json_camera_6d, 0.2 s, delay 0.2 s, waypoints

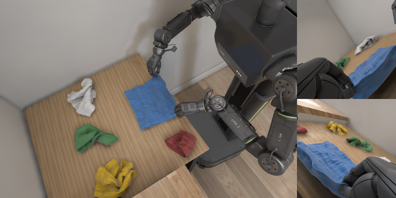R 47 -132 1101, 20 69 70, -71 59 -39, 0, tips 14 41 101, 17 48 105, 4 45 104, -11 42 102, -23 43 92. L 148 56 996, -38 33 87, 93 8 37, 0, tips 14 -38 102, 18 -49 106, 3 -45 104, -11 -42 102, -23 -44 92. Base. Camera 1802, -9 -48 -87
{"right": {"position": [0.047, -0.132, 1.101], "rotation": [0.679, 0.414, -0.606, -0.706, 0.594, -0.386], "gripper": 0.000, "thumb": [0.014, 0.041, 0.101], "index": [0.017, 0.048, 0.105], "middle": [0.004, 0.045, 0.104], "ring": [-0.011, 0.042, 0.102], "little": [-0.023, 0.043, 0.092]}, "left": {"position": [0.148, 0.056, 0.996], "rotation": [-0.053, -0.940, 0.337, 0.925, 0.081, 0.371], "gripper": 0.000, "thumb": [0.014, -0.038, 0.102], "index": [0.018, -0.049, 0.106], "middle": [0.003, -0.045, 0.104], "ring": [-0.011, -0.042, 0.102], "little": [-0.023, -0.044, 0.092]}, "base": [0.000, 0.000, 0.000]}

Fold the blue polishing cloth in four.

{"right": {"position": [0.015, -0.136, 1.072], "rotation": [0.568, 0.441, -0.695, -0.795, 0.512, -0.325], "gripper": 0.000, "thumb": [0.018, 0.066, 0.084], "index": [0.016, 0.028, 0.096], "middle": [0.004, 0.038, 0.101], "ring": [-0.011, 0.042, 0.102], "little": [-0.023, 0.044, 0.092]}, "left": {"position": [0.115, 0.051, 0.968], "rotation": [-0.135, -0.939, 0.316, 0.955, -0.039, 0.294], "gripper": 0.000, "thumb": [0.015, -0.052, 0.095], "index": [0.017, -0.036, 0.101], "middle": [0.004, -0.042, 0.103], "ring": [-0.011, -0.042, 0.102], "little": [-0.024, -0.045, 0.092]}, "base": [0.000, 0.000, 0.000]}
